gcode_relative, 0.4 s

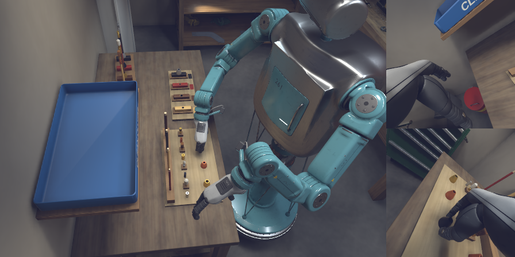R 382 -119 26, 1 1 -100, 56 83 1, 15, tips 15 24 125, 15 64 127, 6 43 74. L 536 247 293, 0 0 -100, -100 0 0, 96, tips 15 12 123, 21 -106 124, 4 -106 125. Base. Camera 782 552 1104, -30 -56 -77, -90 43 4

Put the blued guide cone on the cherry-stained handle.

T1 G91 G1 X-1.0 Y-2.0 Z27.3 A0.0 B0.0 C0.0 S0.0
T1 M100 (thumb) 1.0 10.8 -2.7
T1 M100 (index) 1.4 -7.9 -3.5
T1 M100 (middle) 0.1 0.3 -3.7
